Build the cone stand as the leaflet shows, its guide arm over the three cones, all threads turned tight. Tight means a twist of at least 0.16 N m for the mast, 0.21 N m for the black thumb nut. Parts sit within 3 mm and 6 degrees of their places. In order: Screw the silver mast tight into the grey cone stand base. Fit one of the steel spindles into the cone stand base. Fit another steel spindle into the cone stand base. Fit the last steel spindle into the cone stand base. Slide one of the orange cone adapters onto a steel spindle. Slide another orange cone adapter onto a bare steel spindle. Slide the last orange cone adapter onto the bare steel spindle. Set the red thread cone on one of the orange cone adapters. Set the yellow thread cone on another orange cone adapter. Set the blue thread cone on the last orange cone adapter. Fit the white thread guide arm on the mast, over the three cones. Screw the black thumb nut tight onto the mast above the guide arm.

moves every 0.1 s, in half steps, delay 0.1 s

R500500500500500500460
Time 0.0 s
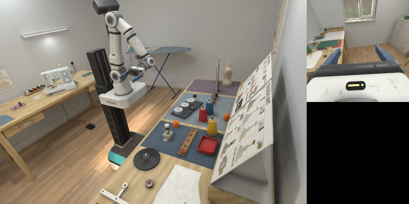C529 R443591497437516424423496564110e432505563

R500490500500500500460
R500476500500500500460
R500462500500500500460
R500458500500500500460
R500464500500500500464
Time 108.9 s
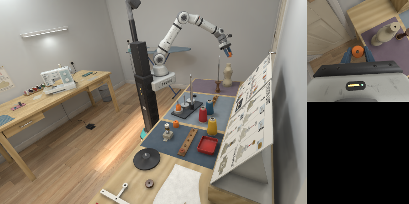C529 R662618633532585458420500440038e561525652

B499500500
B495500500
B489500500
B483500500
B478500500
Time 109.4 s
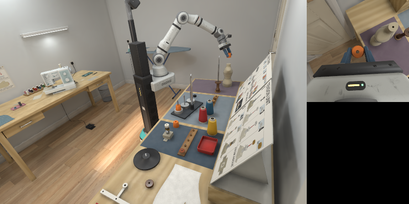C529 R660618632532585458420500440038e559525651

B472500499
B466500499
B461500499
B456500499
B452500499
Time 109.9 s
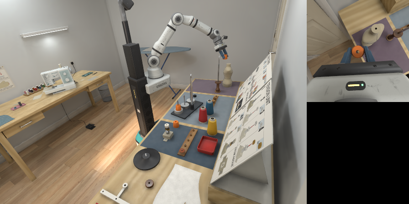C529 R647618622532585458420500440038e547525642

B447500498
B444500498
B441500498
B438500498
B435501497
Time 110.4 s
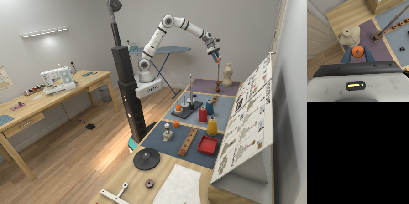C529 R625618605532585458420500440038e526525626

B434501497
B433501497
B433500498
B433500498
B434500498
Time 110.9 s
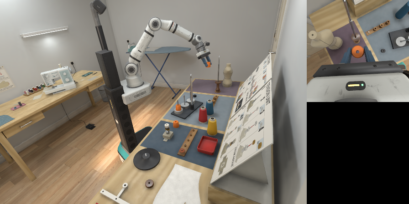C529 R598618584532585458420500440038e499525606

B435501498
B436501498
B438500498
B442500499
B445500499
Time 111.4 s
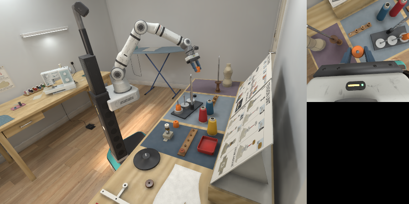C529 R571618565532585458420501440038e473525587

B449500499
B453500498
B457500498
B462500498
B468501498
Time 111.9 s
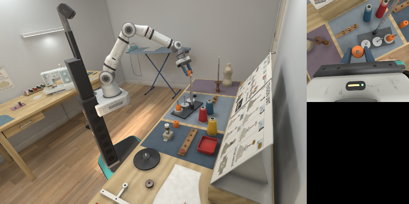C529 R552618550532585458420501440038e453525572

B474501498
B479501499
B485501500
B491501500
hold
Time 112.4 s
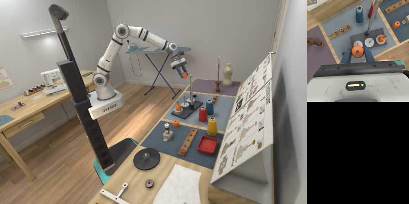C529 R543618543532585457420501441038e443525564

hold
hold
R500516502500496500500 B500500500
R498536502500492500500
R497560503500486500500
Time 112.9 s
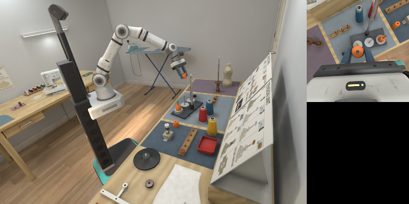C529 R543620543533585458421500439038e442525563

R497572503500482500500
R499570504500482500500
R499558504500486500500
R497540503500490500500
R498524502
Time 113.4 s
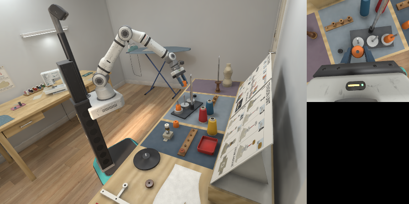C529 R542636544538585462429500429038e446529563

R498512500500498500500
hold
hold
R500498500
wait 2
R513500486
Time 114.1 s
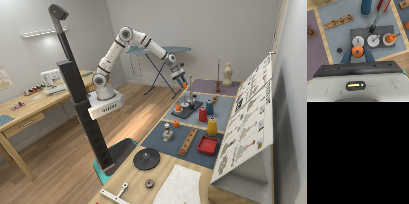C529 R542639544538585463430500428038e448530563

R526504473
R539508459
R542510458
R534510466
R521516478
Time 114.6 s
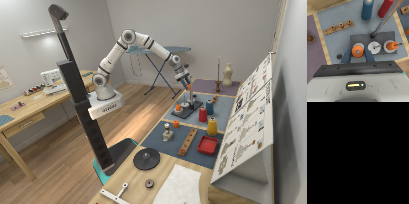C529 R550640536538585463430500428038e452534560

R510518490
R503524497
R500538500
R498556500
R500570500
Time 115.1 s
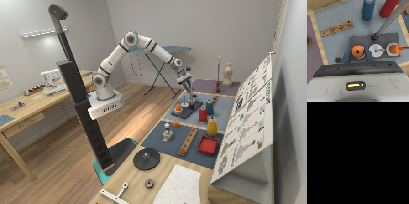C529 R552647534538585463430500428038e456539558

R500568500
R500556500
R500542500
R500526500
R498514500
